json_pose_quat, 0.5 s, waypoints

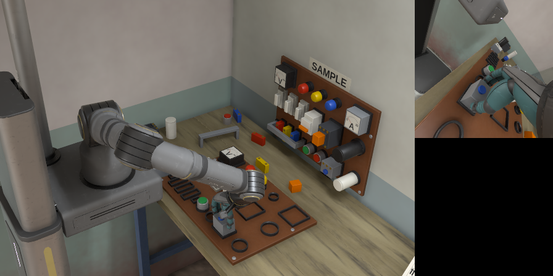R 291 -217 55, 3 0 -100, 1 100 0, 43, tips 12 11 104, 18 66 105, 3 66 105. Base. Camera -361 -1138 1081, 45 70 -56, 84 -54 0
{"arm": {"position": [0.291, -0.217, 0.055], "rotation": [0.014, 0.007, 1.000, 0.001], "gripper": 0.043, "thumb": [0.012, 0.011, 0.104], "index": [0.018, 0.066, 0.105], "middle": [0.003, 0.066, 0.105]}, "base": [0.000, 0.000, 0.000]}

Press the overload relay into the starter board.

{"arm": {"position": [0.291, -0.217, 0.036], "rotation": [0.013, 0.007, 1.000, 0.001], "gripper": 0.028, "thumb": [0.015, 0.040, 0.097], "index": [0.017, 0.046, 0.101], "middle": [0.003, 0.055, 0.103]}}
